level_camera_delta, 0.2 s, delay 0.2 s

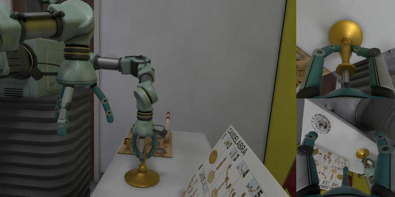R -170 156 536, 0 100 0, 10 0 99, 142, tips 0 -82 147, 71 41 147, -71 41 147. L -5 369 809, -1 100 0, -12 0 -99, 27, tips 0 22 146, 18 -12 146, -18 -11 146. Base. Camera 464, 1 17 99, 100 -4 0

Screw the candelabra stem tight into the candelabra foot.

R500500500 L501499499499621500485t500480490i475518483m526514484 B500500500
